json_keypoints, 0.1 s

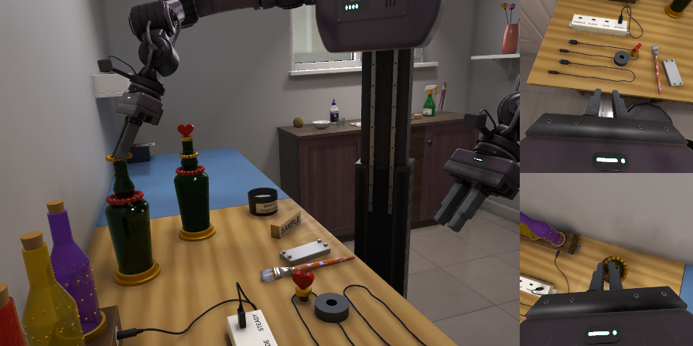R 570 -388 279, 46 -22 -86, -43 -90 0, 9. L 429 201 164, 46 -44 -77, -70 -72 0, 20. Base. Camera 1090 211 429, -84 -46 -27, -47 88 -6
{"right": {"points": [514.9, -361.8, 382.1, 576.3, -374.9, 278.8, 563.9, -400.7, 278.7]}, "left": {"points": [373.6, 254.5, 256.4, 414.7, 187.0, 164.0, 442.6, 215.7, 164.1]}, "base": [0.0, 0.0, 0.000]}

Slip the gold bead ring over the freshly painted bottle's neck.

{"right": {"points": [515.4, -361.6, 381.1, 579.4, -369.3, 277.8, 561.8, -405.9, 277.6]}, "left": {"points": [373.8, 254.8, 256.2, 415.0, 187.2, 163.8, 442.9, 215.9, 163.9]}, "base": [0.1, 0.1, 0.000]}
